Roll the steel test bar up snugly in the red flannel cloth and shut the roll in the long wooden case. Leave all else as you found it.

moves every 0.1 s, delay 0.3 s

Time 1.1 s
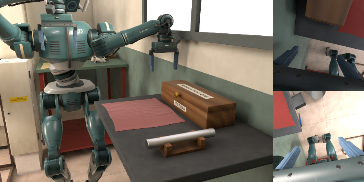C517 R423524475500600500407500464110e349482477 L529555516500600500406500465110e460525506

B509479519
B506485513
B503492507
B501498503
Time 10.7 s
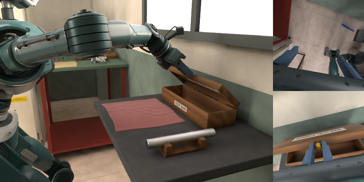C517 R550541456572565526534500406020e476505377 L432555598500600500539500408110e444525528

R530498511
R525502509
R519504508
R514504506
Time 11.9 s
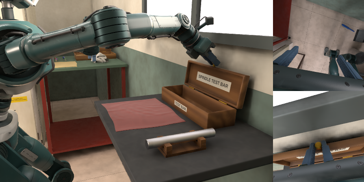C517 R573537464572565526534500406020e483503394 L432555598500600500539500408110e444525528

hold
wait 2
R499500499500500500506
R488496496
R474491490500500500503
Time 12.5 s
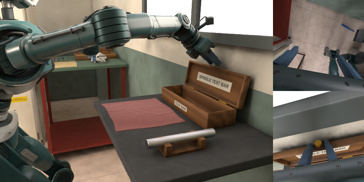C517 R573537464572565526534500406036e483503394 L432555598500600500539500408110e444525528

R468494480499500503500
R470501469497500508500
R475509460496500512500
R478515454495500515504
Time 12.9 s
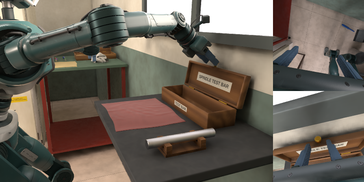C517 R565534461572565526534500406045e480502385 L432555598500600500539500408110e444525528

R479517451494500517500
R479518451493500517500
R478518450494500517500
R478517450494500517504
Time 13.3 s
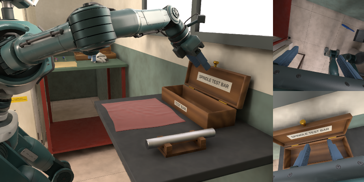C517 R554539443559578521534500406049e473504373 L432555598500600500539500408110e444525528

R479517449494500517500e487503484
R479517451494500517500
R478516451493500517500
R478516450493500517503
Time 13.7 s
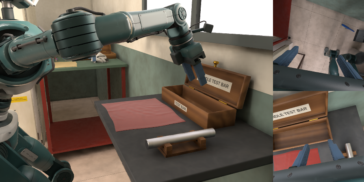C517 R545546421537592513534500406053e467507364 L432555597500600500539500408110e444525528

R478516450494500517500
R479515452494500516500
R486510468496500511500
R495504488
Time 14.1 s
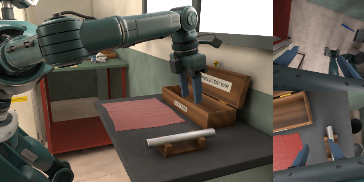C517 R535553399513599505534500406056e463510359 L432555598500600500539500408110e444525528

R499501498
R500500500
R500501500499501500496
R499511500
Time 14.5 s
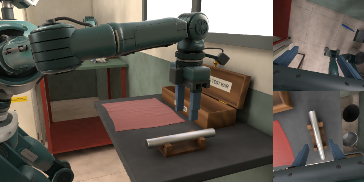C517 R530557388500600501534501406056e462511358 L432555598500600500539500408110e444525528

R497524501500500500495
R497532500
R497532500
R497525501
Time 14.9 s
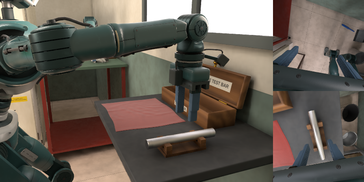C517 R530560388500600500534500406048e461513358 L432555598500600500539500408110e444525528

R498517500500501500496
R500513500
R500512500
R500508500
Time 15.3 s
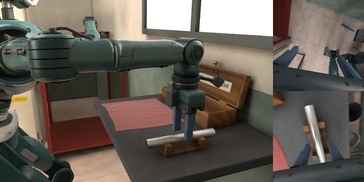C517 R528573388500600500533500406044e461516357 L432555598500600500539500408110e444525528

R500503500
R500500500
R500500500500500499460
R500500500500500499460
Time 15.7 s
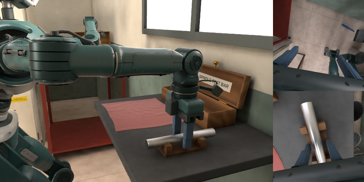C517 R528577388499600500533500406044e461517357 L432555598500600500539500408110e444525528

R500500500500500500460
R500500500500500500466
hold
hold
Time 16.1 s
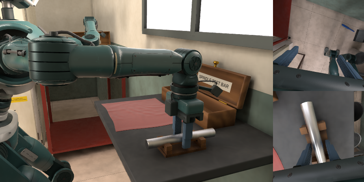C517 R528577388500600500533500406030e461517356 L432555598500600500539500408110e444525528

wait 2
R500489500
R500478500e499492500
R498473505500502500500
R495474511500506500500
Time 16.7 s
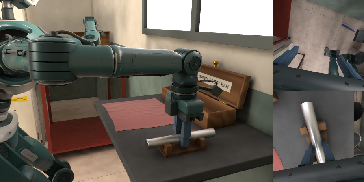C517 R528577388500600500533500406024e460517356 L432555598500600500539500408110e444525528

R491483516500511500500
R488491520500515500500
R486497522500517500500
R486498524500517500500
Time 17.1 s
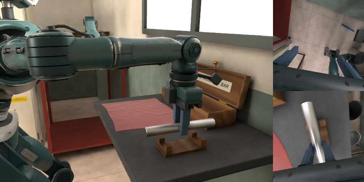C517 R527567391500600500526500404024e460514356 L432555598500600500539500408110e444525528

R486498524501517500500
R486498524501517500500
R486498524500518500500
R486498524500518500500
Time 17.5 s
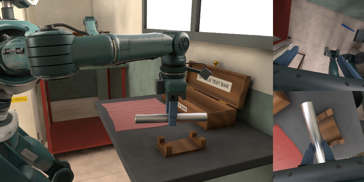C517 R521567401500600500500500400024e461514357 L432555597500600500539500408110e444525528

R486498523500517500500
R486498523500517500500
R485498524500517500500e505493506
R485498524500517500500e505492506
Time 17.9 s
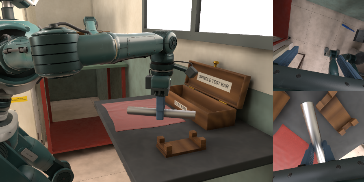C517 R515567411500600500473500404024e462513358 L432555598500600500539500408110e444525528

R486497523500518500500e506493507
R486498523500518500500
R486498523500517500500
R485498524501517500500
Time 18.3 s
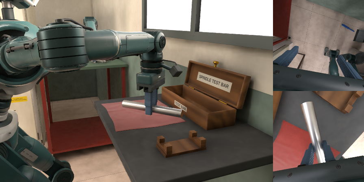C517 R508567422500600500448500414024e465510362 L432555597500600500539500408110e444525528

R485498524501517500500
R486498523500517500500
R486498523500517500500
R486499523500518500500
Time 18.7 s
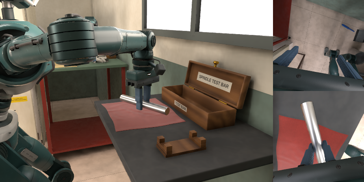C517 R502568432500600500427500432024e469508366 L432555598500600500539500408110e444525528

R487501521500518500500e509492515
R488503519500516500500e508493514
R491508515500511500500e507498512
R493514511500507500500e506501509
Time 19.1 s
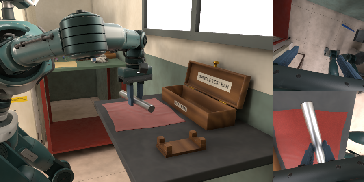C517 R496568443500600500411500454024e473505373 L432555598500600500539500408110e444525528

R496518506e505504506
R498519502e504507504
R499511500e502505502
hold
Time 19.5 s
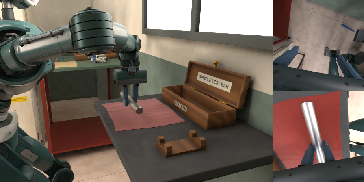C517 R493574449500600500405500469024e477506377 L432555598500600500539500408110e444525528

hold
R500497500
R500498500
R500500500
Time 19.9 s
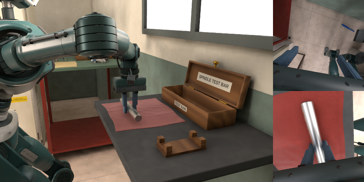C517 R492579449500600500405500469024e477507378 L432555598500600500539500408110e444525528

R500502500
R500503500
R500503500
R499503500
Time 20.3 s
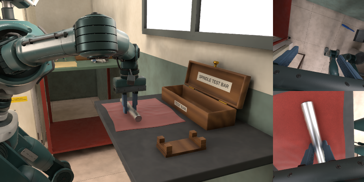C517 R492580449500600500405500468024e477508378 L432555598500600500539500408110e444525528

R500497500
hold
R500498501
hold
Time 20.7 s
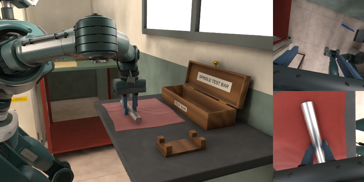C517 R492580449500600500405500468024e477508378 L432555598500600500539500408110e444525528

hold
hold
R499500500500500500516
hold
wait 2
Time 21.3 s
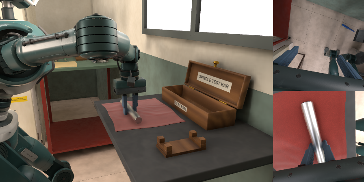C517 R492581449500600500405500468024e477508378 L432555598500600500539500408110e444525528

hold
hold
hold
hold
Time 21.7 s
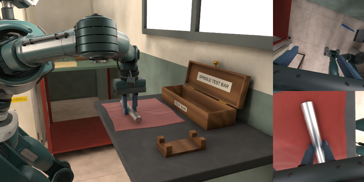C517 R492580449500600500405500468032e477508378 L432555598500600500539500408110e444525528

hold
hold
hold
hold
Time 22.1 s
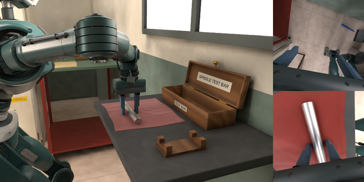C517 R492581449500600500405500468040e477508378 L432555598500600500539500408110e444525528

hold
hold
hold
hold
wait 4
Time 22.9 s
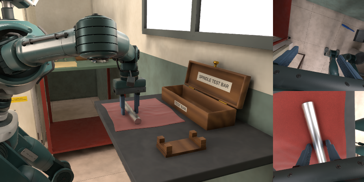C517 R492581449500600500405500468040e477508378 L432555598500600500539500408110e444525528

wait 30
R500498500
R500489500
R499481500
R495480498
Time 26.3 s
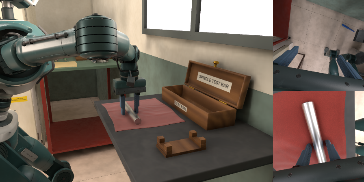C517 R492580449500600500405500468040e477508378 L432555598500600500539500408110e444525528

R488483496500500500503
R475491491
R467500488
R474512491
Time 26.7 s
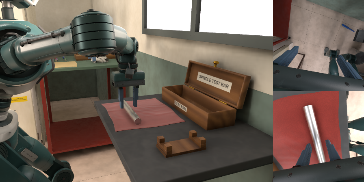C517 R490572448500600500405500468043e475506375 L432555598500600500539500408110e444525528

R486518496
R495513499e501501501
R499504500
hold
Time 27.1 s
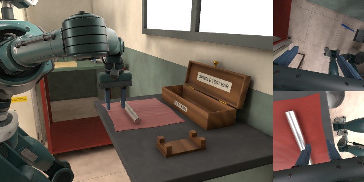C517 R479576444500600500405500469043e473508371 L432555598500600500539500408110e444525528

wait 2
R500502499
R499505499
R498506499
R499505499
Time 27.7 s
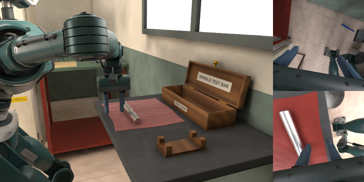C517 R479577444500600500405500469043e473508371 L432555598500600500539500408110e444525528

R499505500
R500505500
R500505500
R500505500501500500500
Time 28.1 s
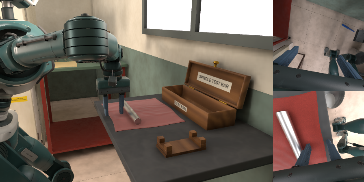C517 R478579444500600500405500469043e473509371 L432555598500600500539500408110e444525528

R500500500500500500500
hold
hold
hold
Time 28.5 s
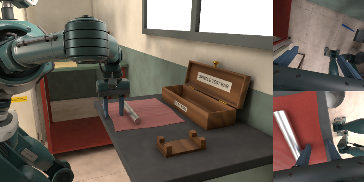C517 R478581444501600501405501469043e473509371 L432555598500600500539500408110e444525528

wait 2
R500502500
R500503500501500500491
R501503500
R503503500500500501484
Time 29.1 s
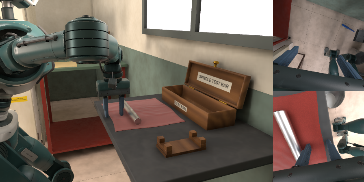C517 R478581444500600500405500469043e473509371 L432555598500600500539500408110e444525528

R503503501
R503503501499500501490
R504503501500500501490
R504503501500500501492
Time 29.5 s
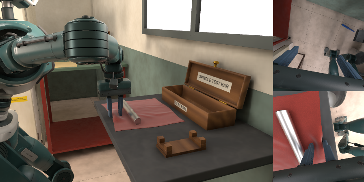C517 R480581444501600501405501469024e473509371 L432555598500600500539500408110e444525528

R505503501500500501493
R504503501
R503503501500500501495
hold
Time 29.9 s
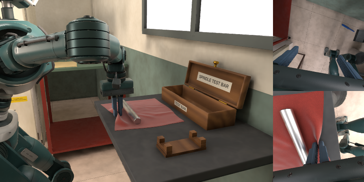C517 R482581445500600501405501468004e474509372 L432555598500600500539500408110e444525528

hold
hold
R501497500499500500500
R503490501
R506487502
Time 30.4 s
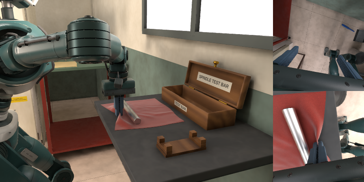C517 R482581445500600501405500469002e474509372 L432555598500600500539500408110e444525528

R509488503
R511490504
R512491504
R514494505
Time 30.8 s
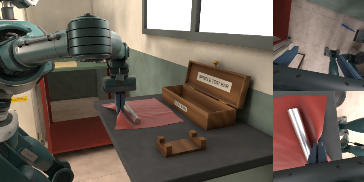C517 R484577446500600500405500468002e475508373 L432555598500600500539500408110e444525528

R516496505
R517498505
R517499506500500499500e504496508
R517501506e505496511
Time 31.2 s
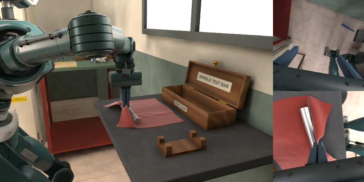C517 R490573448499600500405499468002e476507376 L432555598500600500539500408110e444525528

R518502506
R518505506
R516507506
R514508505
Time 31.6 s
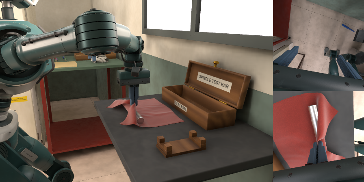C517 R498573450500600500405500468002e478506380 L432555598500600500539500408110e444525528

R512510504
R509511503
R504511501
R495509498
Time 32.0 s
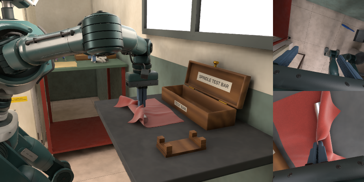C517 R505576453500600500405500469002e481507384 L432555598500600500539500408110e444525528

R486506495
R481503493
R478502492
R477502492
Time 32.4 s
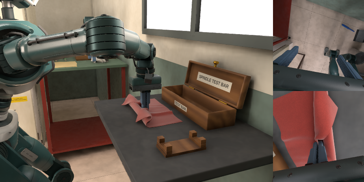C517 R505580453501600500405501469002e481509384 L432555598500600500539500408110e444525528

R477501492
R477501492e494498490
R479502492e494498490
R486502495
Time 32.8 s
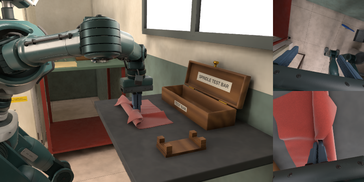C517 R496580450501600500405501469002e478509379 L432555598500600500539500408110e444525528

R494501498
hold
hold
hold
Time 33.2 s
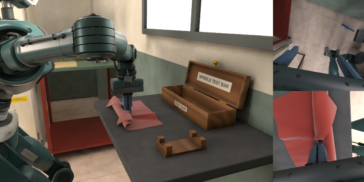C517 R490580448501600500405501468002e476508376 L432555598500600500539500408110e444525528

R500502500500500501510
R502500500
R501491500498500504500
R498482499497499508500
R496480499498496508500
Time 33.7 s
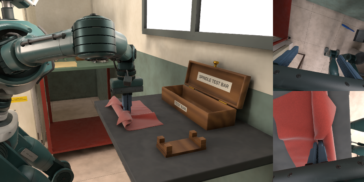C517 R490580448500600500405500468008e477508376 L432555598500600500539500408110e444525528

R495484499499493507503
R494490498500489505500
R492496498501486503503
R491498497502484503500
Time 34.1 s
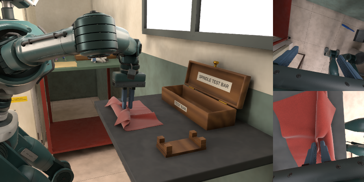C517 R489573448490599497407489464015e477506378 L432555598500600500539500408110e444525528

R491498497502484503500
R491499497502484503500
R492499497502484503505e498498497
R492498497502484503500
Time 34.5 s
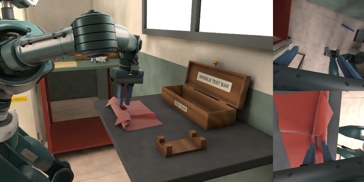C517 R486571447485599496418485445018e476507377 L432555598500600500539500408110e444525528

R491498497502484503503
R491499497502484503500
R492499497502485502500
R495499498501491501500
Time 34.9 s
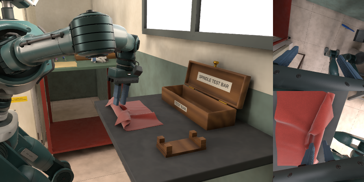C517 R482570445482598495435484426026e476507375 L432555598500600500539500408110e444525528

R499499500500497501500
R500500500
hold
hold
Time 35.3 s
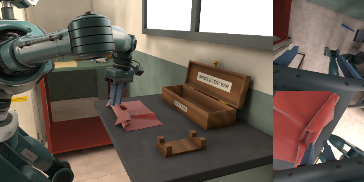C517 R479570444481598494449485415026e475507375 L432555598500600500539500408110e444525528

hold
R498507500
R497513499
R500512500
R505508502
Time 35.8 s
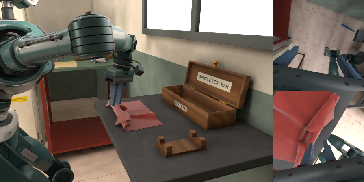C517 R479570444480598493449484415026e476508375 L432555598500600500539500408110e444525528

R511506503
R516507505
R518507505
R517507505
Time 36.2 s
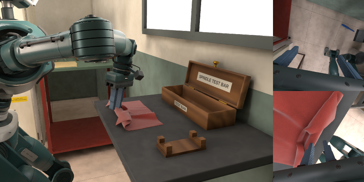C517 R480574445481598494449485415026e476509376 L432555598500600500539500408110e444525528

R518507505e506498512
R518507505
R519507506499500499497
R519508505
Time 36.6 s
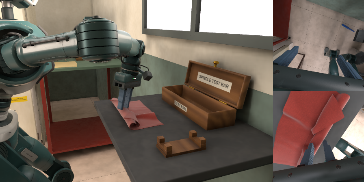C517 R488575447480598494449485415026e479509380 L432555598500600500539500408110e444525528

R519508506
R518508506
R515504504
R510498503
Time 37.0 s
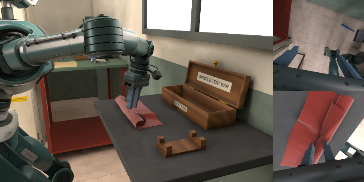C517 R496575450480598493449483415024e481509386 L432555598500600500539500408110e444525528

R503489501
R493482498501500499503
R476486492
R463493488
